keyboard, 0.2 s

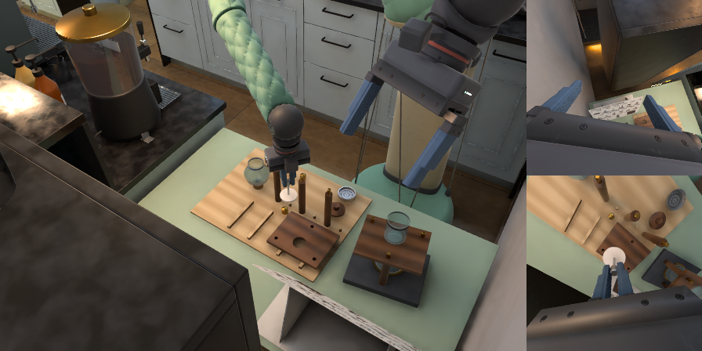R 7 916 862, 0 100 0, 96 0 27, 12. L 118 392 414, -49 81 -33, -49 6 87, 110. Camera 1164, -5 72 69, 100 7 0

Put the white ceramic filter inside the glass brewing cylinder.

R> d41 r11 s19 e1 x4
